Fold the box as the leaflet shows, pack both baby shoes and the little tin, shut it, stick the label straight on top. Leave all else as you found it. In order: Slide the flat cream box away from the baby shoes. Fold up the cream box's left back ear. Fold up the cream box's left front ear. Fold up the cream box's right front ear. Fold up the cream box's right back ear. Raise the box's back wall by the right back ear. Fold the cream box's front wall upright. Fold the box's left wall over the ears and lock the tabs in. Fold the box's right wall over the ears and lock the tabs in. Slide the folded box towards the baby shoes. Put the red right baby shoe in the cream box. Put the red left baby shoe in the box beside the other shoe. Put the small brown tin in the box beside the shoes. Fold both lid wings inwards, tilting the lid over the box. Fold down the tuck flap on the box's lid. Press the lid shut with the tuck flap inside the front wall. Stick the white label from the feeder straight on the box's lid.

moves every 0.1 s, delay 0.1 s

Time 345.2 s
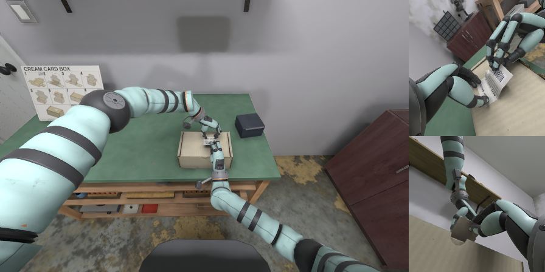C549 R511624343479518596520404522000t513534604i518542605m504542604e573628251 L510629358500600493400500493031t513483604i518439605m503440604e452553308 E501544

Rt500498500i500501500m500502500 L499491491t500497500i500501500m500499501
Rt500497500i500502500m499502500 L499491485t500499500i500500501
Rt500497500i500503500m499503500 L499497484t500501500i500500499
R499498497t500494500i500508500m499507500 L499504488i500499500m500501500
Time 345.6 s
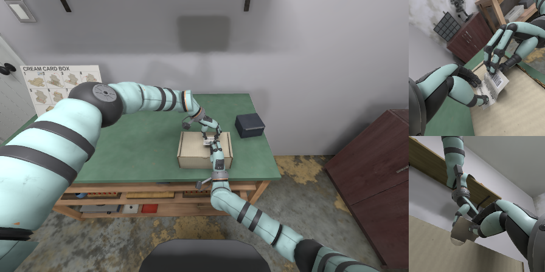C549 R511624342479518596520404522000t513532604i518544605m503544604e573628250 L510627355500600493400500492030t513481605i518439605m503438606e448548307 E501544

Rt500491500i500509500m500508500 L500508494t500501500
R500498498t500491500m501507501 L500509498
Rt501494500
R500498498 L499506499
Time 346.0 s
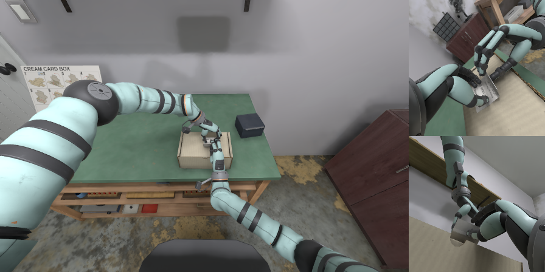C549 R511623342479517596520404522018t511521605i518552605m503551604e573628250 L510629353500600493400500492031t513483605i518439605m503439605e447549308 E501544

Rt501502500 L499505499
Rt500504500
Rt500505500
R500499499
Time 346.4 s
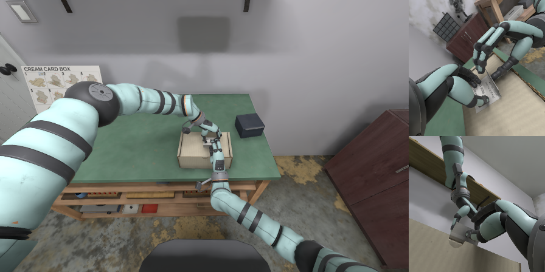C549 R511623342479517596520404522019t513521604i518554605m504553605e573628250 L510630353501600493400500493031t513483605i518439605m503440604e447549308 E501544

Lm500499502
R500498496 Lt500499500
R499498491
R499498487 Lm500498502
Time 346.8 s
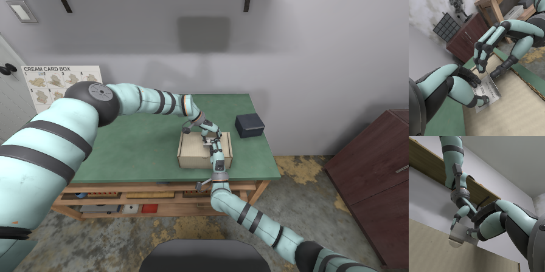C549 R511623341479517596520404522016t513525604i518554605m504553605e573628250 L510629353501600493400500493031t513483605i518439605m503440604e447549308 E501544

R500497484
R501497477
R503496471 L499504499t499498500
R514494469 L499500499
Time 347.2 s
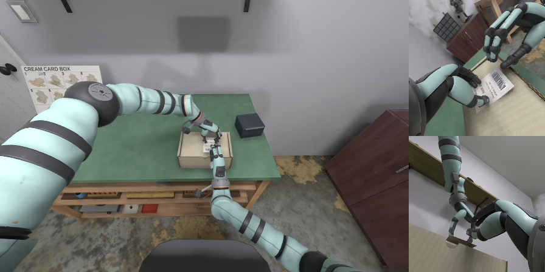C549 R511623334479518596520404522016t513525604i518554605m504553605e575630243 L510629353501600493400500493031t513483605i518439605m503440605e447549308 E501544

R525492471e528497476 L499495498m500497503
R530492476e532494480 L499491493t500500499
R530492480 L499490487t500501500m500499500
R524493485 L499493480m500502498
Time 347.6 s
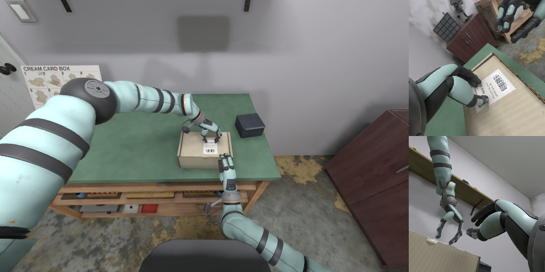C549 R520620321479518596520405522016t513525604i518554605m504553605e586629231 L509628351500600493400500492031t512481604i518439605m503437607e446546307 E501544

R515495489 L499498477
R507497495 L499504483
L499508492
L499510497
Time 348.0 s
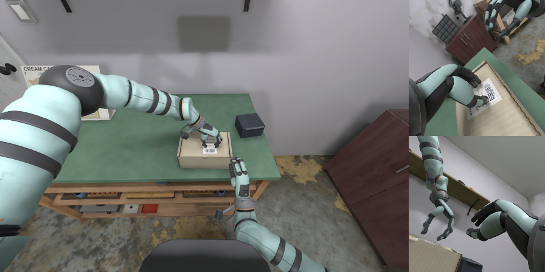C549 R528618316479518596520404522016t513525604i518554605m504553605e592626227 L509627344500600493400500492031t512482604i518439605m503439605e442541307 E501544

L500509499
L499505499
Lt501500500
Lt501500500
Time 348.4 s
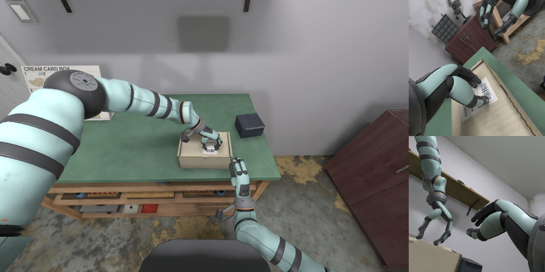C549 R528618317479517596520404522016t513525604i518554605m504553605e592626227 L510630343500600493400500493031t512483604i518439605m503440604e443543308 E501544

R499499500 Lm500498502
hold
Li500501500
hold
R499499500 Lt501500500m500497503
hold
Lt502499500
Lt501500500
Lm499496503
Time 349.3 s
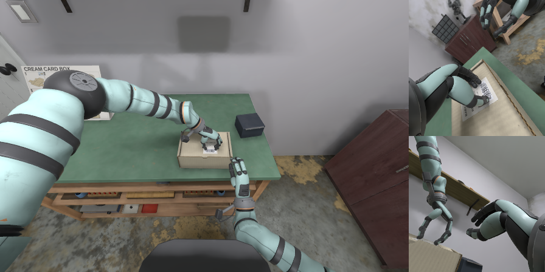C549 R527618317479517596520404522016t513525604i518554605m504553605e592626227 L510630344501600494400500493030t513482604i518440605m504440604e442544308 E501544

L498502499t499500500
L498496499m499495503
L498492502
L499490509m500497501
L499493512m501502499
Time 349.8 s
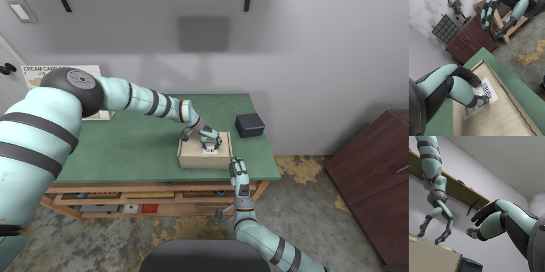C549 R527618317479518596520404522016t513525604i518554605m504553605e592626227 L509628343500600493400500493032t513482604i518440605m503436607e442542307 E501544

L500501510m501503498
L500507507
L499509503
L499507500
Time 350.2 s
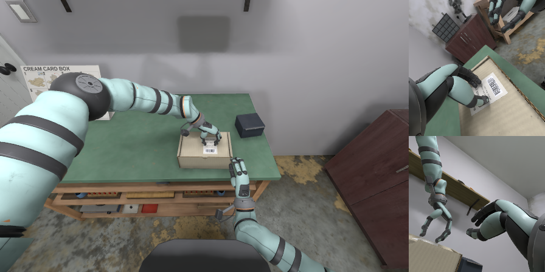C549 R527618316479517596520404522016t513525604i518554605m504553605e592626227 L509629348500600493400499493031t513483604i518440605m504438606e444545307 E501544

hold
R499499500
Lm499499502
hold
Rt500494500i500506500m500506500 L498501499t500507500i500493500m499492502
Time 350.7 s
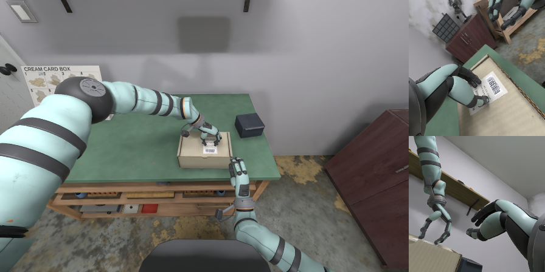C549 R527618317479517596520404522016t513525604i518554605m504553605e592626227 L509630349501600493400500493030t513483604i518440605m504439604e445547308 E501544

Rt500489500i500511500m500512500 L498494499t500514500i500488500m499484502
Rt500484500i500516500m500514500 L497484499t500516500i500485500m499481501
Rt500482500i500518500m500516500 L493473498501499499500t500510500
Rm500513500 L483471495502495497500m500496499
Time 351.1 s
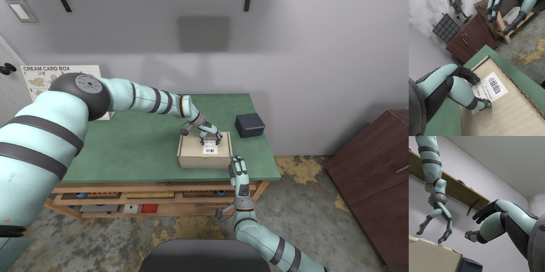C549 R527618317479518596520404522035t513516605i518564605m504563605e592626227 L509627348500600493400500493054t512494605i518429606m503426606e444544307 E501544

Rt500492500m500509500 L470475492502491495500m501501500
L459481491503489494500
L454485492504487493500
L454487492504487493500m500501500
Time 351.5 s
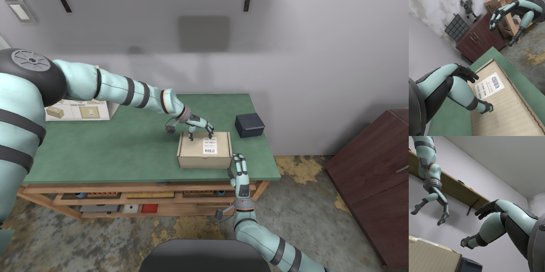C549 R527618316479517596520404522061t513503605i518576605m504576605e592626227 L497616346508600498402507481062t512498605i518424605m503423606e427533303 E501544

L455487491504487493500
L457487491503488493500
L460488492503489494500
L467490493503490495500
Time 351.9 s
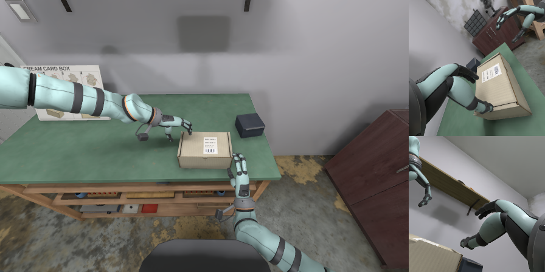C549 R528618316479517596520404522062t513502605i518576605m504576605e593626227 L477611343518598507409520462062t512498605i518424605m503423606e405530292 E501544

L477493495502493497500
L488496497501496498500
L496498499
hold
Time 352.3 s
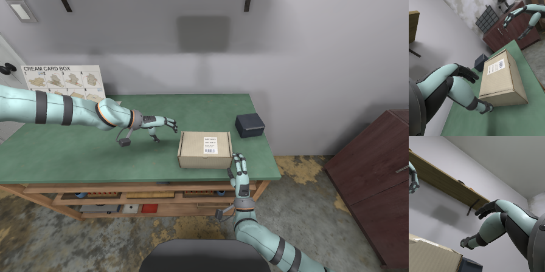C549 R528618317479517596520404522062t513502605i518576605m504576605e593626227 L467608342523596513416526453062t512498605i518424605m503423606e394531284 E501544

hold
hold
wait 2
R501499498
L501498499
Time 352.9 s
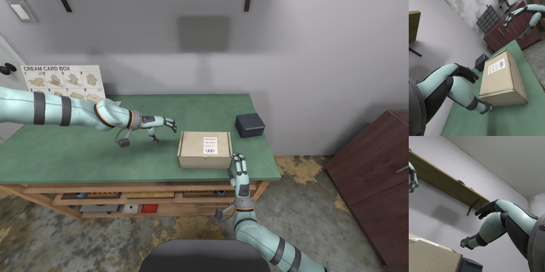C549 R528618317479517596520404522062t513502605i518576605m504576605e593626227 L466608342523596513416526453062t512498605i518424605m503423606e393531284 E501544

hold
hold
hold
hold
